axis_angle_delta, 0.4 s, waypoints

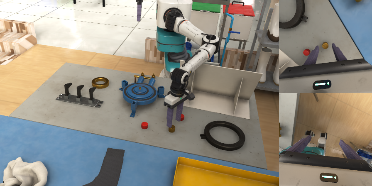R 265 -150 1091, 0 0 -100, 0 -100 0, 128. L 47 745 865, 0 0 -100, 67 74 0, 58. Base. Camera 197 1797 1722, 2 -83 -55, -100 -4 3

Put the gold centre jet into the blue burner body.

right position: 0.0 0.0 0.0
left position: 0.4 -0.5 -4.8
base: 0.0 0.0 0.0
